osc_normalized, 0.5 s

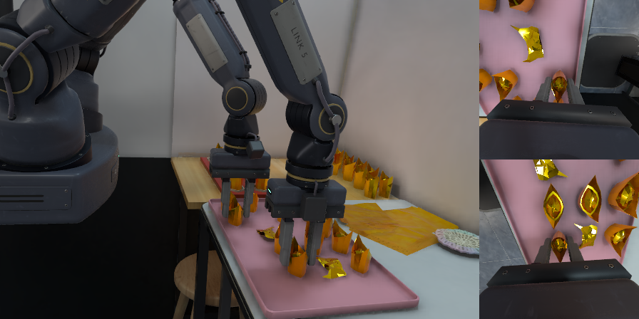R 458 -309 29, 0 1 -100, 100 -6 0, 32. L 407 -109 29, 0 0 -100, -100 6 0, 31. Base. Camera 201 -862 322, 26 94 -24, 97 -25 8

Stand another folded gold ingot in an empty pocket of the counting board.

[0.003, 0.158, 0.429, 0.000, 0.000, 0.000, 0.43, 0.038, 0.145, 0.428, 0.001, 0.000, 0.007, 0.44, 0.000, 0.000, 0.000]
